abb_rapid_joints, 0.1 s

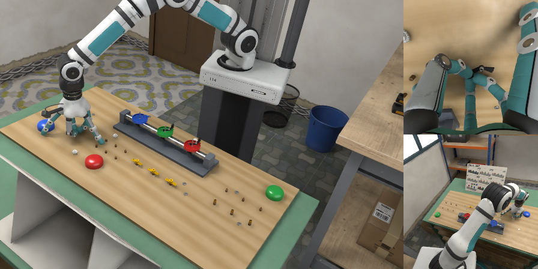R joints 41 51 79 0 50 125, 544 -413 17, 0 0 -100, -97 -24 0, 4, tips 0 -9 133, 101 -33 138, 7 8 133, -6 7 134, -101 -33 139. Torso joints 602. Base. Camera 1397 268 812, -78 -21 -58, -34 93 12
MoveAbsJ [40.6,51.3,78.6,0.2,50.0,125.2], vmax, fine, tool0;
g_MoveTo 3.5;
Set_thumb [0.0,-9.3,132.8];
Set_index [100.8,-32.9,138.4];
Set_middle [6.7,8.2,133.2];
Set_ring [-6.1,7.1,133.6];
Set_little [-100.6,-32.6,139.4];
Set_torso [602.1];
Set_base [0.0,0.0,0.0];

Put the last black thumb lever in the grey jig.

MoveAbsJ [40.6,50.5,78.9,0.1,50.6,125.3], vmax, fine, tool0;
g_MoveTo 0.0;
Set_thumb [0.0,-6.0,129.9];
Set_index [94.8,-30.9,142.4];
Set_middle [3.7,4.3,130.2];
Set_ring [-3.1,4.2,130.7];
Set_little [-102.7,-33.5,137.2];
Set_base [0.0,0.1,0.0];
